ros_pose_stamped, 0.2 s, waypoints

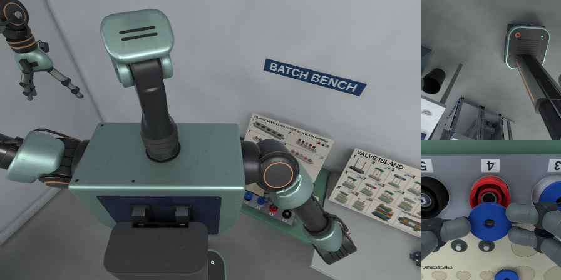R 265 -415 854, 0 0 -100, 42 91 0, 30, tips 0 -26 130, 12 20 131, -12 22 131. L 339 392 1446, 0 0 -100, 0 -100 0, 126, tips 0 75 145, 12 -74 147, -12 -74 147. Base. Camera -235 -92 1882, 66 0 -75, 0 -100 1
right_pose: {position: {x: 0.2647, y: -0.4149, z: 0.8543}, orientation: {x: -0.215, y: -0.977, z: -0.001, w: 0.001}}
right_gripper: {position: 0.0304}
right_thumb: {thumb_x: 0.0000, thumb_y: -0.0261, thumb_z: 0.1302}
right_index: {index_x: 0.0115, index_y: 0.0205, index_z: 0.1306}
right_middle: {middle_x: -0.0115, middle_y: 0.0223, middle_z: 0.1309}
left_pose: {position: {x: 0.3387, y: 0.3916, z: 1.4460}, orientation: {x: 1.000, y: 0.000, z: -0.001, w: 0.001}}
left_gripper: {position: 0.1261}
left_thumb: {thumb_x: 0.0000, thumb_y: 0.0752, thumb_z: 0.1454}
left_index: {index_x: 0.0115, index_y: -0.0741, index_z: 0.1465}
left_middle: {middle_x: -0.0115, middle_y: -0.0741, middle_z: 0.1465}
base: {forward: 0.0000, left: 0.0000, turn_left: 0.000}

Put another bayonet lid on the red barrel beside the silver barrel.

right_pose: {position: {x: 0.2628, y: -0.4130, z: 0.8536}, orientation: {x: -0.215, y: -0.977, z: 0.008, w: -0.009}}
right_gripper: {position: 0.0160}
right_thumb: {thumb_x: 0.0000, thumb_y: -0.0131, thumb_z: 0.1233}
right_index: {index_x: 0.0115, index_y: 0.0114, index_z: 0.1266}
right_middle: {middle_x: -0.0115, middle_y: 0.0123, middle_z: 0.1268}
left_pose: {position: {x: 0.3385, y: 0.3915, z: 1.4461}, orientation: {x: 1.000, y: 0.000, z: 0.000, w: 0.001}}
base: {forward: 0.0000, left: 0.0001, turn_left: 0.000}
